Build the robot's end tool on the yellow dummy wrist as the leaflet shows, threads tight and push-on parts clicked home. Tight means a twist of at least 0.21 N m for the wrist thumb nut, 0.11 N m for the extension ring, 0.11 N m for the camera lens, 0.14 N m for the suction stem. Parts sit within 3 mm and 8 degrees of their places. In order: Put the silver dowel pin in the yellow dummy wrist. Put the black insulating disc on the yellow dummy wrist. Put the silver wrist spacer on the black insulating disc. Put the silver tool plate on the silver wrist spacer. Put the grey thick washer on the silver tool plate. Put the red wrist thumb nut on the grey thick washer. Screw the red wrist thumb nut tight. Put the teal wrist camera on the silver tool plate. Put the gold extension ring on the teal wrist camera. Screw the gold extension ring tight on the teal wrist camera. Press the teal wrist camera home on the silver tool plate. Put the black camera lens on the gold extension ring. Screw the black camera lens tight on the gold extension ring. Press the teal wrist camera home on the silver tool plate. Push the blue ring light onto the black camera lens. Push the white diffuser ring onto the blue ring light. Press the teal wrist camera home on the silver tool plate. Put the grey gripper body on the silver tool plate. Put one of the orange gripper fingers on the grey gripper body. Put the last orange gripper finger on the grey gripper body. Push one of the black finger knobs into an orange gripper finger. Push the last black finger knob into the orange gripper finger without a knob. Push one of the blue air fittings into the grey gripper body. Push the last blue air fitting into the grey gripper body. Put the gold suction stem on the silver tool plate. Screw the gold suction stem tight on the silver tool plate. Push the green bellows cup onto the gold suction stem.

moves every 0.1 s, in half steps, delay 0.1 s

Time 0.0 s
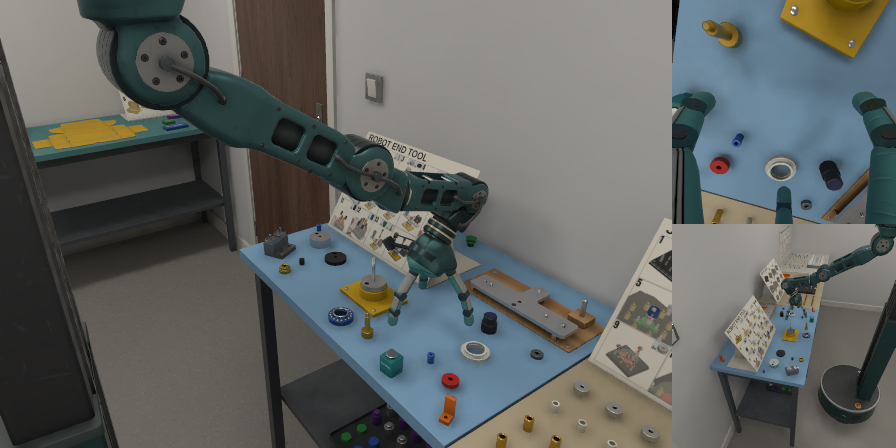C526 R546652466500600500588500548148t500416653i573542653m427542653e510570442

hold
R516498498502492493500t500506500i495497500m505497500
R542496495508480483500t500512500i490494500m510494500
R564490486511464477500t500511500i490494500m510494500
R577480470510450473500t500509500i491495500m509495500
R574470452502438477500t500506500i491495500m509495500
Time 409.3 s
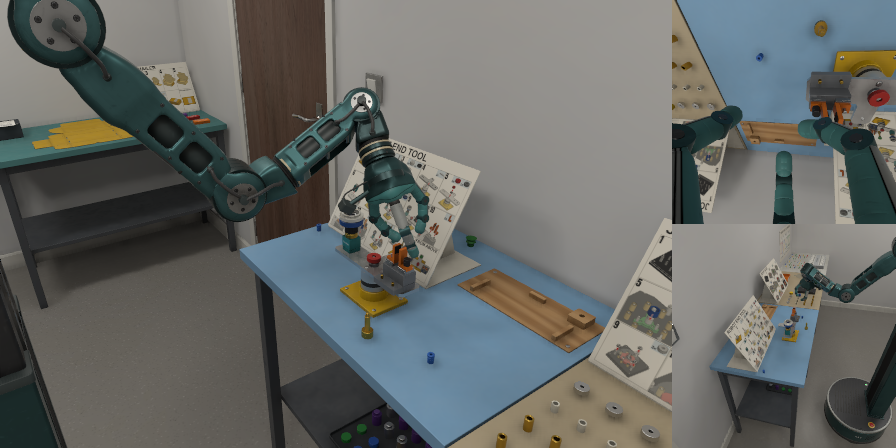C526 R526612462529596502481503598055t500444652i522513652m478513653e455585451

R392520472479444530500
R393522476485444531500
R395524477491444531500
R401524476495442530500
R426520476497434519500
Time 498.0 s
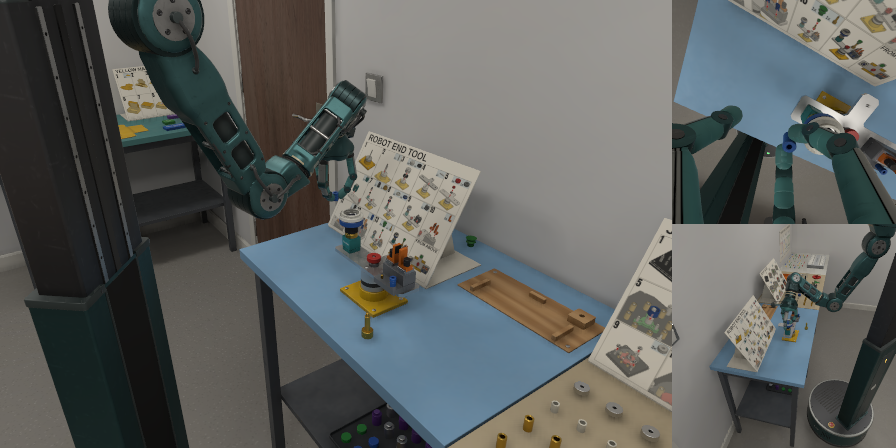C526 R502613534505599513568506427040t500444652i512507653m487507653e467590474

R538478577529434478500
R540486583527436468500
R543490578523440459500
R543494565519442452500
R544498553513444447500
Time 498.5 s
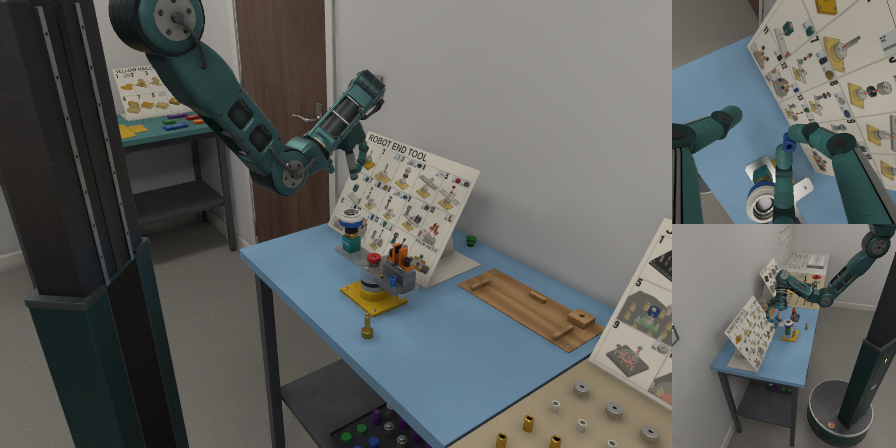C526 R513610553521590538595490472040t500444652i512507653m487507653e475583484

R545498540506446443500
R545498530500448442500
R544496518493448442500
R542498510488448443500
R538498503482448445500
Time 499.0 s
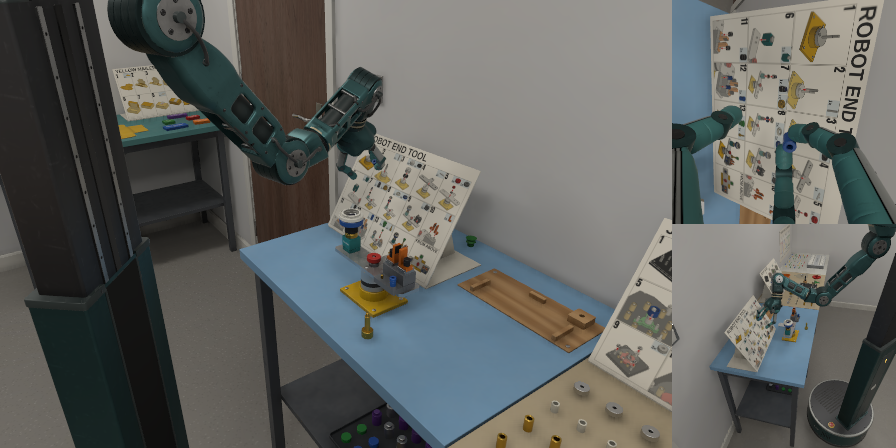C526 R526609561541574553579442519040t500444652i512507653m487507653e475580488

R534498495476448446500
R528498489471448452500
R522498482466446455500
R519498477461446458500
R513500472455448462500
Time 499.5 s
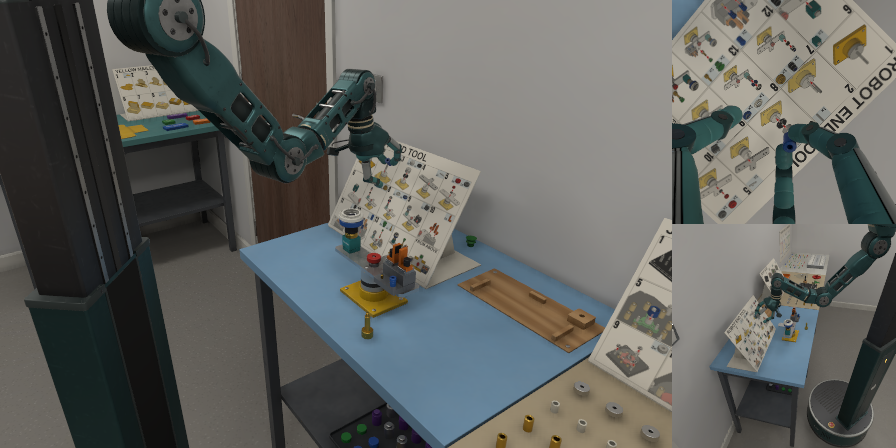C526 R534609556545571554521432570040t500444652i512507653m487507653e473580490

R508502465450450467500
R502502460447450472500
R494500454445448479500
R485500450445448485500
R474502447444450490500
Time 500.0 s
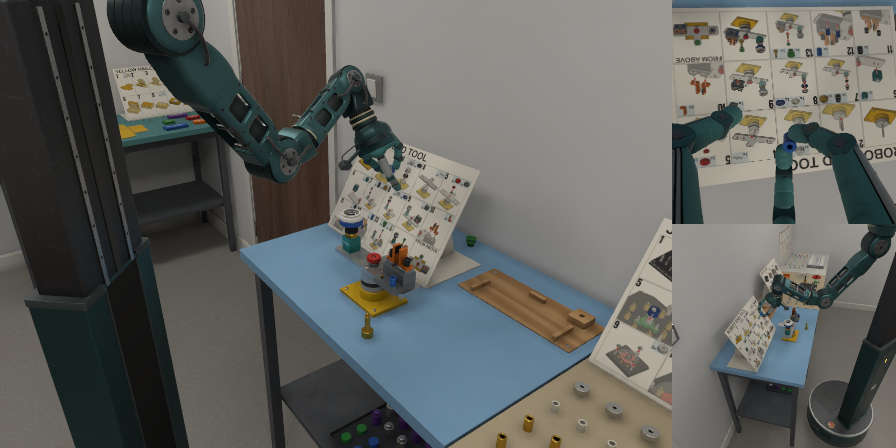C526 R532609544538585536469475592040t500444652i512507653m487507653e469582490

R464502447443448496500
R449504445445444504500
R438506444451442510500
R428510444457438517500
R424514445463436524500
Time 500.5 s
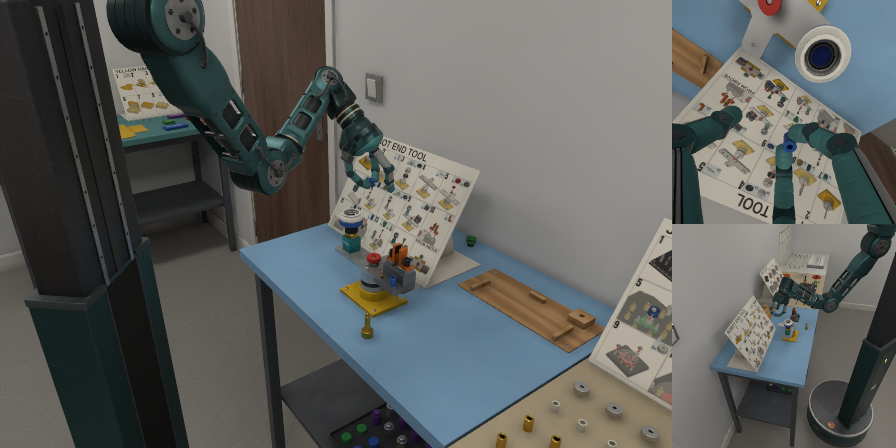C526 R518611530521597512429507570040t500444652i512507653m487507653e462587485

R428518444470434528500
R440520443476432529500
R476522446486428518500
R511524448496426507500
R539534434499436502500
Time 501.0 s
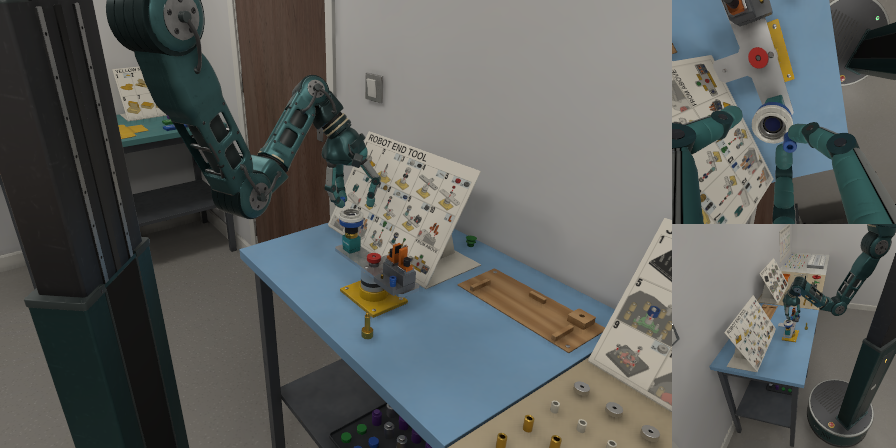C526 R507617515500600500401500510040t500444652i512507653m487507653e456594472

R551546417500450500500
R555550410501468498500
R553550410501484498500
R549550417500492498500
R543546427500494498500
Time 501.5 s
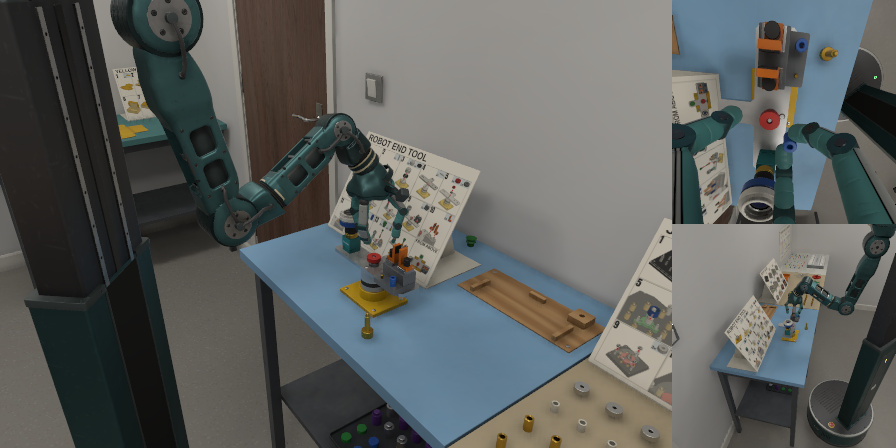C526 R521630492500600500402500482040t500444652i512507653m487507653e452598457

R531542445
R522534464500498498500
R512520481
hold
hold
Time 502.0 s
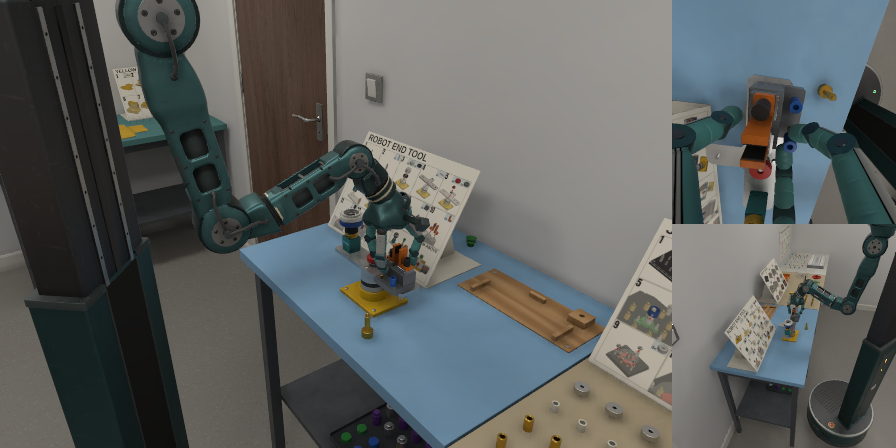C526 R526637483501600500402501480040t500444652i512507653m487507653e451598454

hold
R500502500
R500506500
R500510500502498501500
R500510500
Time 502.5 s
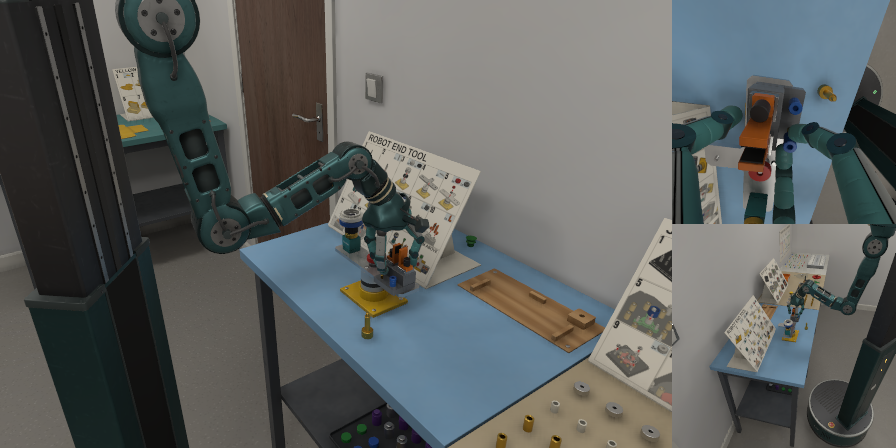C526 R526638483500600501402500479040t500444652i512507653m487507653e450598454

R500510500
R500508500
R500508500
R500508500
R498510500
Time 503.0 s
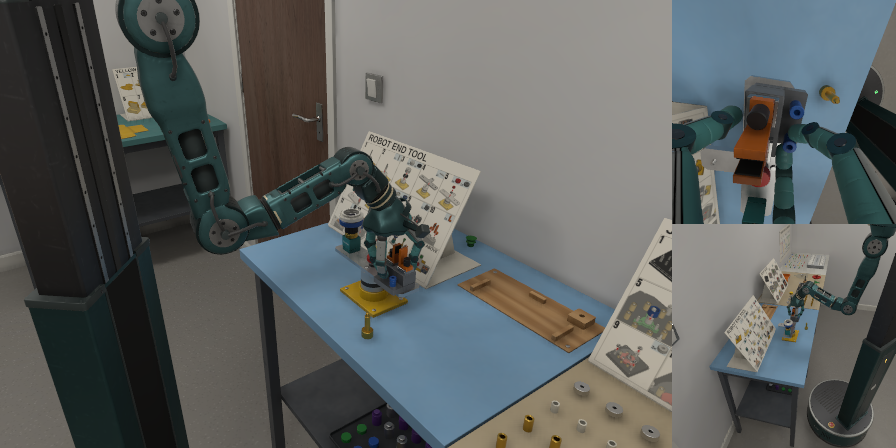C526 R526641483500600501402500479040t500444652i512507653m487507653e450598453

R500510500
R500510500
R500508502
hold
Ri500500499m501500500
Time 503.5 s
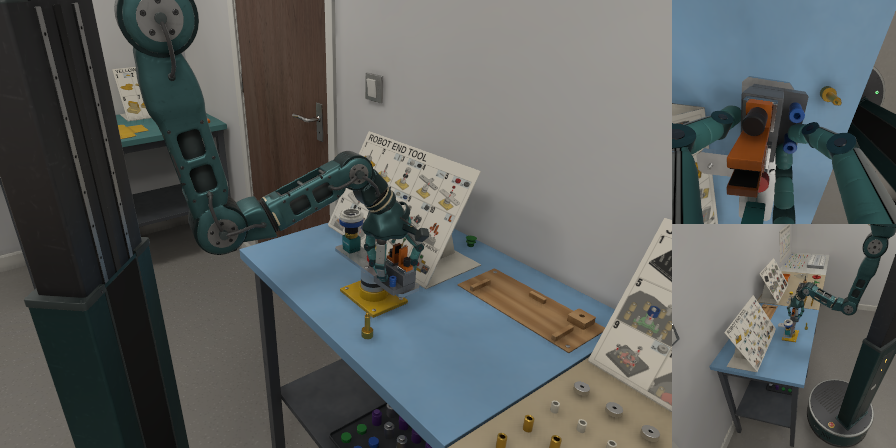C526 R526642483500600501402501479040t500444652i512507653m488507652e450598453

hold
Rm501499501
Ri505503499m494503500
Rm495503499
Ri505503499
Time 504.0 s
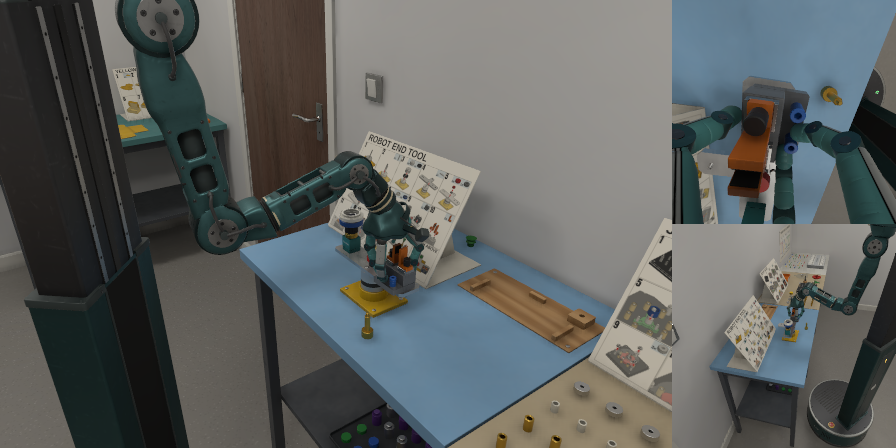C526 R526642483500600501402500479045t500444652i516509651m485508652e450598453

Ri505503501m494503499
Ri504502503m493504501
Ri500500502m495503502
Ri497499501m500500501
Ri497498501m503498500
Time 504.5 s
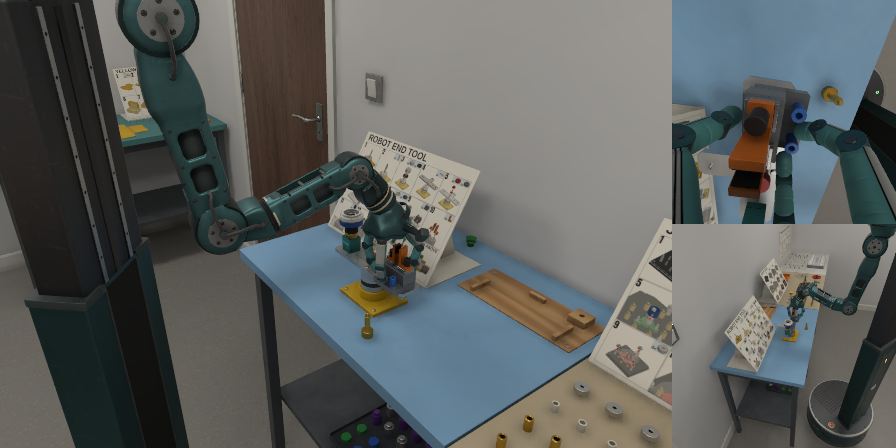C526 R526642483500600501402500479051t500444652i517510652m478513653e450598453

Ri497498501m504498500
Ri498499501
Ri500500501
R500504502i502501501
Ri504502501
R500490502i505503501
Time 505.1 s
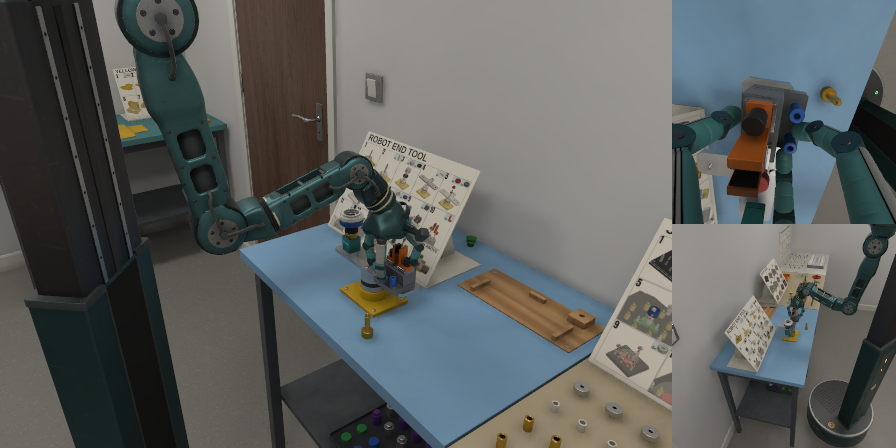C526 R526642483500600501402500479047t500444652i516509653m482510653e450598453

R499466502i506504500
R499444519i503502499
R498438548i499500499
R496444573m499500500
R496454590i498499500
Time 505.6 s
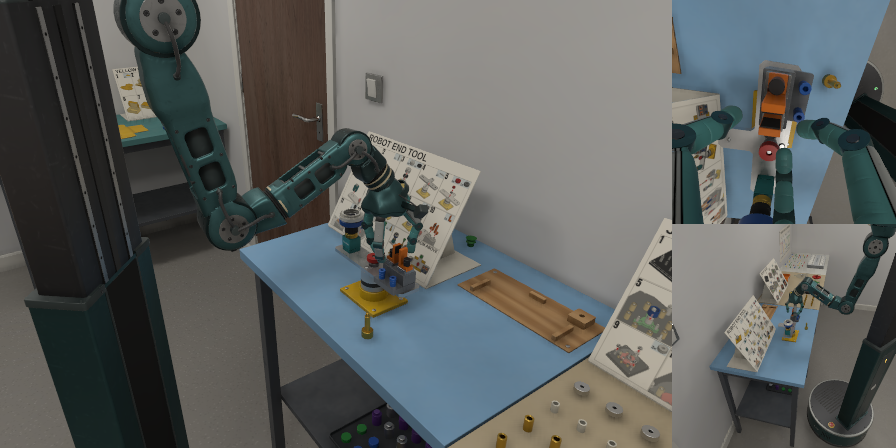C526 R525629492501600501402501479050t500444652i520512653m482510653e455597458

R497448579500506500500
R501430551500512500500
R504416509500516502500
R507414469500520502500
R508418444500522502500
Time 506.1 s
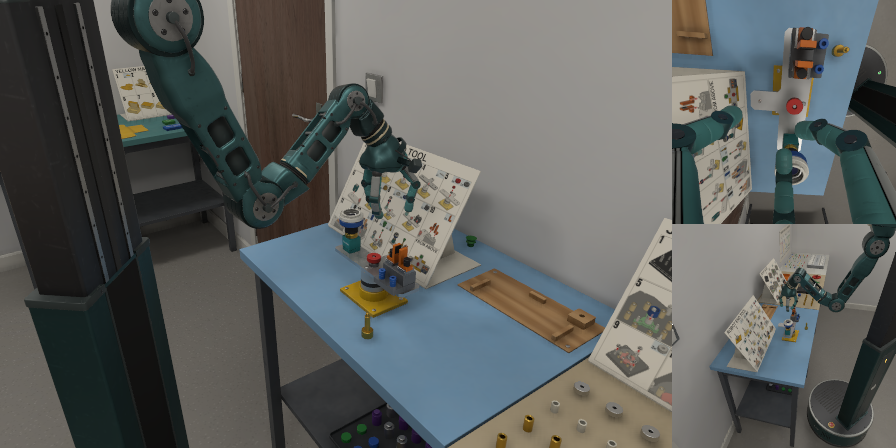C526 R526610501500600501400501491050t500444652i519511653m481511653e466593468

R509424432500522500500
R509438423498522500500
R507458414498524500500
R497496416498522500500
R482540428498516500500
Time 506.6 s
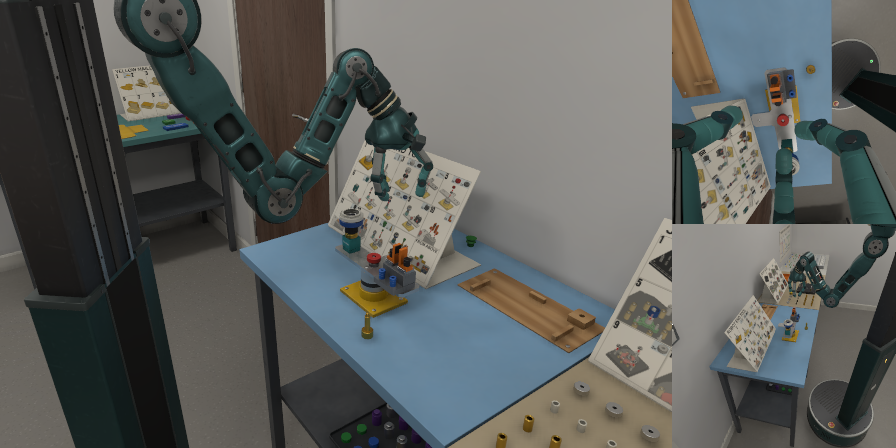C526 R527598479501600501401501513050t500444652i519511653m481511653e472591464

R474574447499512502500
R474590463
R477594475498504500500
R477596481
R479598483
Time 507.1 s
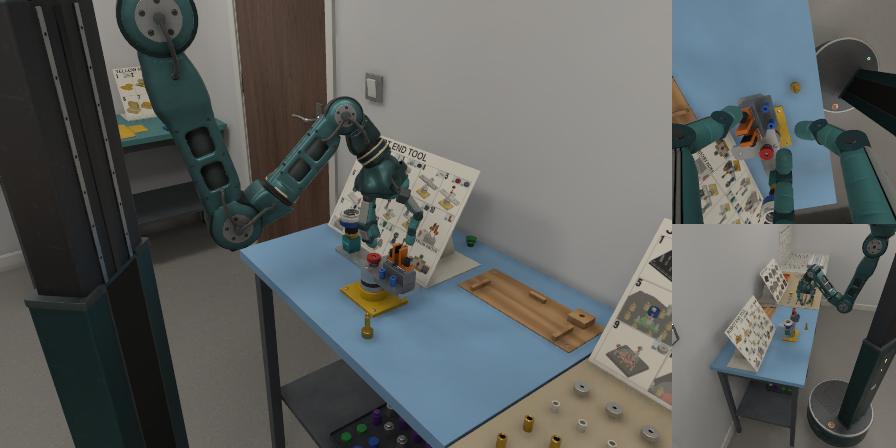C526 R521620470499600500402500518050t500444652i519511653m481511653e452598454

R479600483500502498500
R481596484
R484588487
R490576492
R495562497
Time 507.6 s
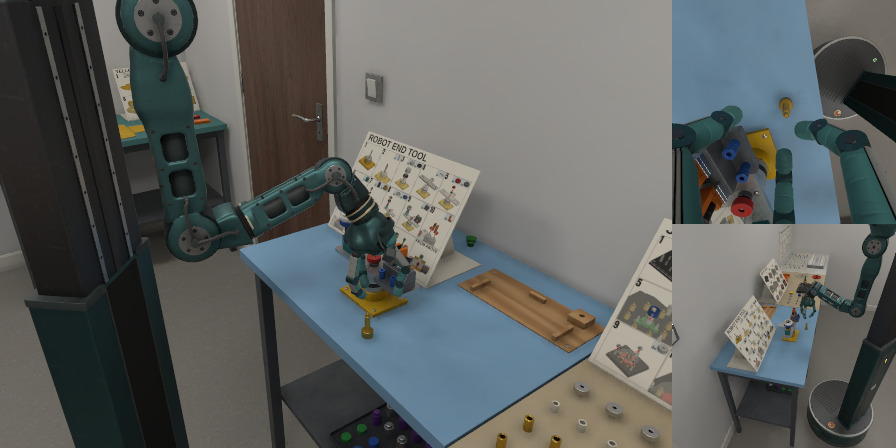C526 R516647467500600500402500519050t500444652i519511653m481511653e438599448

R498540499
R500516498
hold
R500500500
hold
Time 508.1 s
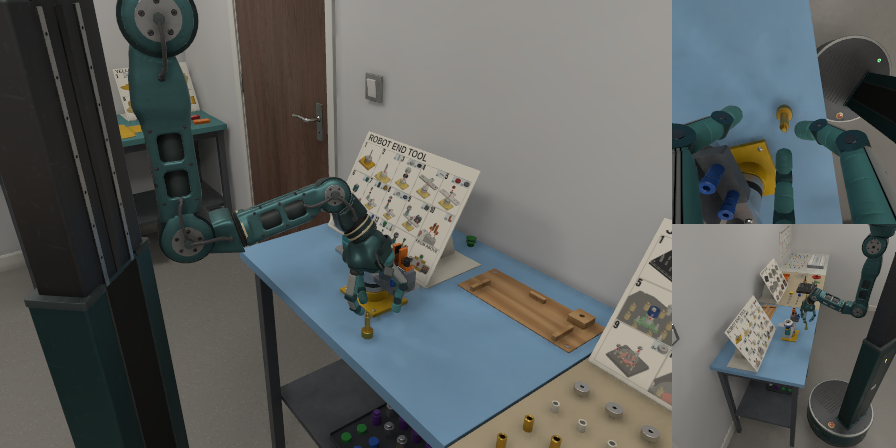C526 R516650466500600500402500519050t500444652i519511653m481511653e437599448

R500512500t500506500i506503500m494503500
R501530498t500511500
R501546498500502502500t500512500
R500552500t500512500
R500550500502500500500t500512500
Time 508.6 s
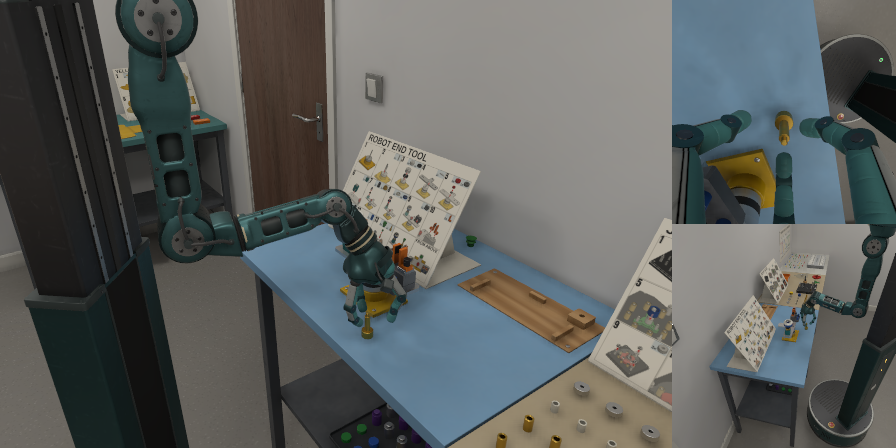C526 R516659466499600500402499520049t500457653i524514653m476514653e437599448

R500544500t500512500
R500530500t500506500i499499500m501500500
R500512500t500502499i494497498m505497498
Rt500502500i500500499m499500500
Ri499499499m501499499
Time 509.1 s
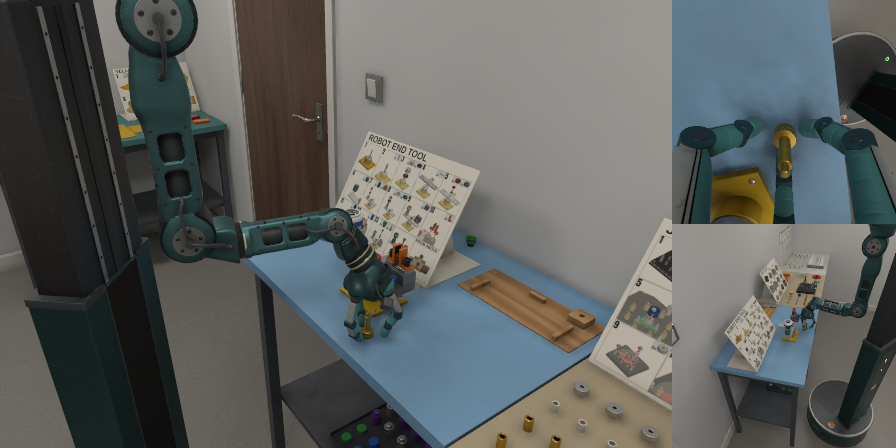C526 R516666466500600501402500520039t500468652i522513652m478513652e437599448

Rt500507498i494497497m506496497
Rt500503500i497498501m503498501
Rt500504500m502499501
Rt500502501i499500502m501500502
Rt500504500i497498500m503498500
Rt500504500i496497500m504498500
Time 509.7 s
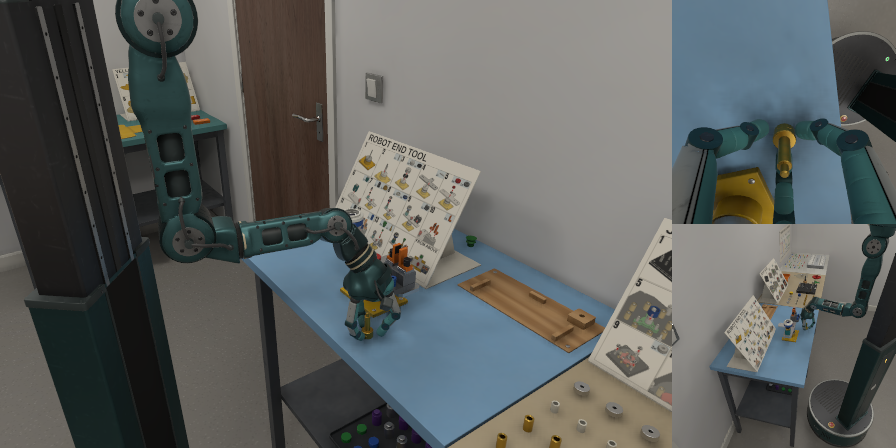C526 R516666466500600501402500520029t500474652i518511652m482511652e437599448

Rt500504500i496498500m504498500
Rt500504500i501500500m504498500
Rt500504501m499500500
Rt500504500
Rt500500499i498499499m503499499
Rt500503498i492496497m508495497
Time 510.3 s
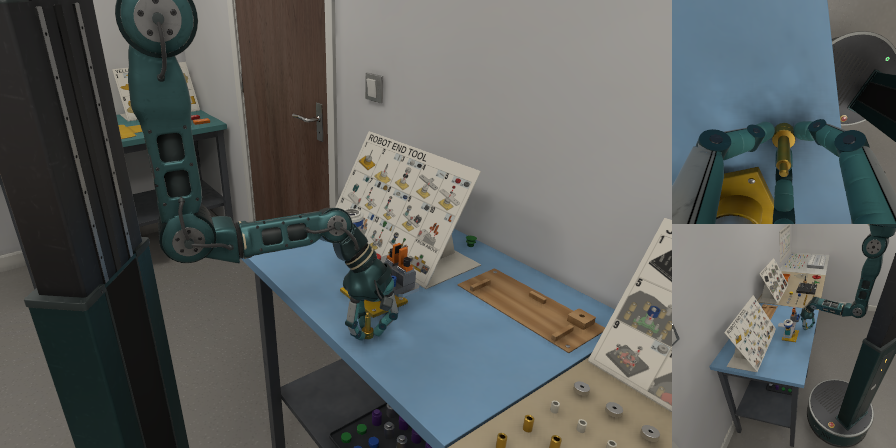C526 R516666466500600501402500520023t500480652i518510653m483510653e437599448

Rt500506497i489494495m511493495
Rt500508497i489493495m511493495
R500500500m511493494
Rt500508496i489493494
Ri488493494m511493494
